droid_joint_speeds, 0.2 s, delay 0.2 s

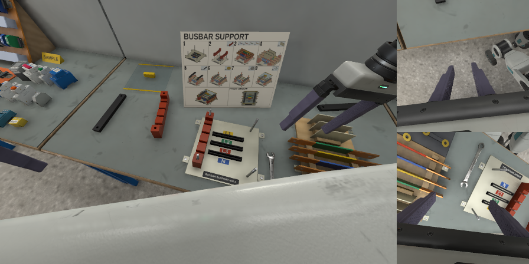R joints 70 89 -55 127 108 -96 45, 309 -338 158, -2 18 -98, 10 98 18, 128. L joints 130 92 -118 128 -83 101 15, 309 390 141, 0 0 -100, -38 -92 0, 41. Torso joints 326. Base. Camera 138 -10 473, 52 -7 -85, -14 -99 0

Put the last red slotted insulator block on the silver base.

[0.68, -0.27, -0.60, 0.03, -0.12, -0.13, 0.16, 0.00, 0.24, 0.00, -0.23, 0.00, 0.00, 0.01, 0.00, 0.68, -0.002, 0.000, 0.000, 0.00]
